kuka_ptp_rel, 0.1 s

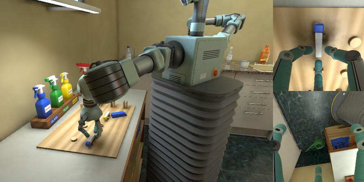R joints -1 116 16 126 -93 104 96, 306 -388 312, 0 0 -100, 0 100 0, 142, tips 0 -82 147, 71 41 147, -71 41 147. L joints 92 116 -117 131 -132 86 66, 165 502 38, 0 0 -100, 30 96 0, 31, tips 0 24 147, 20 -11 147, -20 -12 146. Torso joints 392. Base. Camera -438 737 494, 73 -59 -36, -62 -78 2

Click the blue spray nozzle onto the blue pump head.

L: PTP_REL {A1 0.00, A2 -0.03, A3 -0.09, A4 -0.03, A5 -0.02, A6 -0.09, A7 0.06}
